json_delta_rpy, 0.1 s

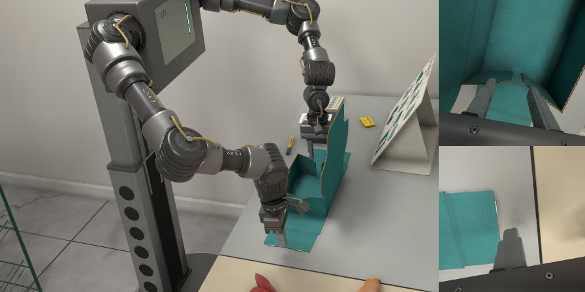R 503 -273 45, 10 1 -99, 9 -100 0, 0. L 518 127 84, 6 -7 -100, -100 -3 -6, 49. Base. Camera 890 -1364 1031, -39 78 -49, 92 38 -12

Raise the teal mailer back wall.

{"right": {"position": {"x": 1.0, "y": 1.6, "z": -8.2}, "rotation": {"roll": -0.3, "pitch": 2.1, "yaw": -0.2}}, "left": {"grip": 0.46}}
